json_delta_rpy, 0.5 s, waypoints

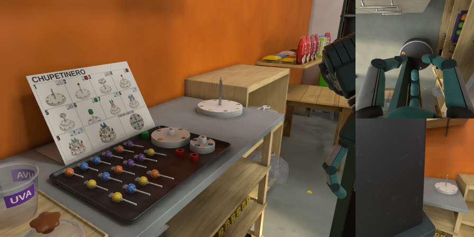R 245 274 948, 0 0 -100, 25 -97 0, 38, tips 0 -28 153, 24 14 153, -24 14 153. Base. Camera 625 651 1237, -13 -94 -33, -99 14 -1

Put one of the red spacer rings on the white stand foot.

{"arm": {"position": {"x": -2.1, "y": 0.2, "z": 0.6}, "rotation": {"roll": 0.0, "pitch": -0.2, "yaw": 0.0}, "thumb": {"thumb_x": 0.0, "thumb_y": 0.1, "thumb_z": 0.5}, "index": {"index_x": 0.1, "index_y": -0.3, "index_z": 0.4}, "middle": {"middle_x": -0.4, "middle_y": -0.1, "middle_z": 0.1}}, "base": {"forward": 47.3, "left": 0.0, "turn_left": -0.1}}
